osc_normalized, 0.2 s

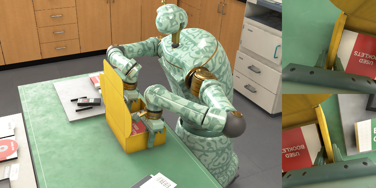R 501 139 792, 13 1 -99, 11 -99 1, 24. L 474 380 790, 13 3 -99, 12 -99 -1, 24. Base. Camera 801 1321 1582, -26 -83 -50, -95 30 0

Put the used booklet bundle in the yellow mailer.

[0.004, -0.001, -0.043, 0.000, 0.000, 0.000, 0.51, 0.002, 0.002, -0.047, 0.000, 0.000, 0.000, 0.51, 0.000, 0.000, 0.000]
